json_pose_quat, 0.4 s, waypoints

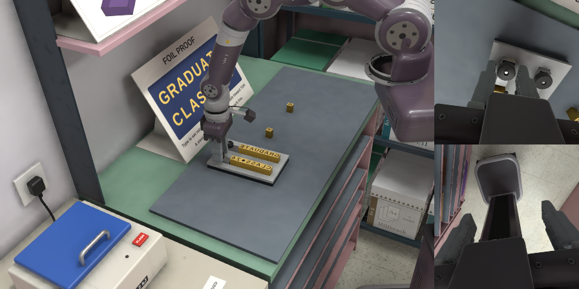R 236 -98 1153, 0 0 -100, 0 -100 0, 94. L 182 594 917, 0 1 -100, 94 -34 0, 30. Base. Camera -892 524 1783, 79 6 -61, 2 -100 -7
{"right": {"position": [0.236, -0.098, 1.153], "rotation": [0.001, 1.000, 0.000, -0.001], "gripper": 0.094}, "left": {"position": [0.182, 0.594, 0.917], "rotation": [0.003, -0.819, -0.574, -0.001], "gripper": 0.030}, "base": [0.000, 0.000, 0.000]}

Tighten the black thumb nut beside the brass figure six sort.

{"right": {"position": [0.237, -0.098, 1.153], "rotation": [0.000, 1.000, 0.000, -0.001]}, "left": {"position": [0.181, 0.594, 0.917], "rotation": [0.002, -0.466, -0.885, -0.002]}, "base": [0.000, 0.000, 0.001]}
